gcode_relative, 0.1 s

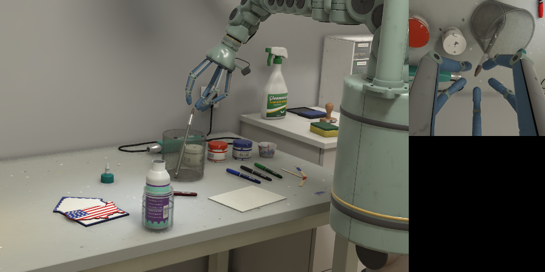R 716 72 197, 18 43 -89, 44 77 46, 39, tips 0 -25 191, 24 -8 191, 16 22 191, -15 21 191, -24 -8 191. Camera -903 1176 602, 79 -56 -25, -56 -82 5

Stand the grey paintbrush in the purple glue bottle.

G91 G1 X-2.4 Y4.1 Z-8.2 A0.0 B0.0 C0.0 S34.3
M100 (thumb) 0.0 1.5 -0.5
M100 (index) -2.1 0.5 -0.5
M100 (middle) -0.5 -0.9 -0.5
M100 (ring) -0.1 1.0 -0.4
M100 (little) 1.9 0.6 -0.4
